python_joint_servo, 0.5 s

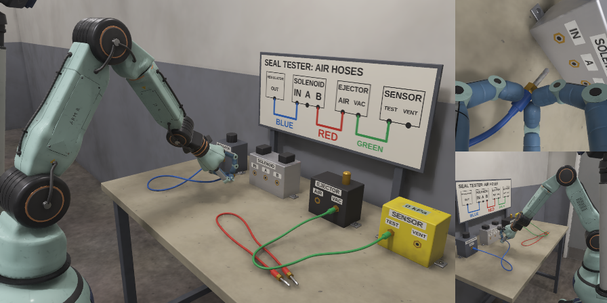R joints -10 16 119 60 -17 14, 559 48 918, 70 -11 -71, 22 -91 35, 10, tips 0 -17 132, 8 5 130, -10 7 131. Torso joints 196. Base. Camera -160 -843 1388, 59 75 -32, 79 -62 0
arm.servo_j([-0.183, 0.282, 2.074, 1.044, -0.297, 0.243])
arm.gripper.move(0.010)
arm.move_thumb(0.000, -0.017, 0.132)
arm.move_index(0.008, 0.005, 0.130)
arm.move_middle(-0.010, 0.007, 0.131)
torso.move(0.196)
base.move(0.000, 0.000, 0.000)

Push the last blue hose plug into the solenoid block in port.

arm.servo_j([-0.133, 0.383, 1.933, 0.961, -0.200, 0.248])
arm.gripper.move(0.000)
arm.move_thumb(0.000, -0.011, 0.128)
arm.move_index(0.009, 0.006, 0.132)
arm.move_middle(-0.006, -0.001, 0.126)
